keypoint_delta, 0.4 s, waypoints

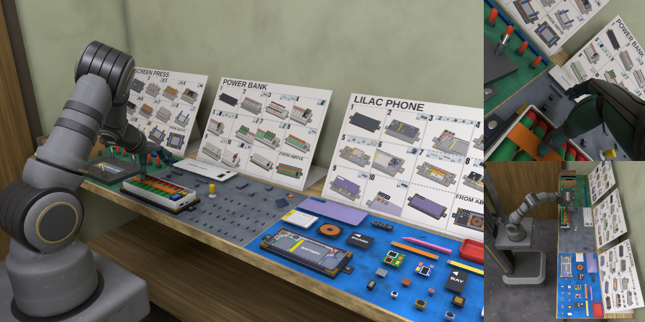R -260 447 1061, 8 99 12, 61 -14 78, 81, tips 12 -11 103, 18 89 104, 3 89 105. Base. Camera 494, -1 37 93, 100 2 0

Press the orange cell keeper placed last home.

R513488483507502505506495504t502502501i500500500m500501500 B500500500
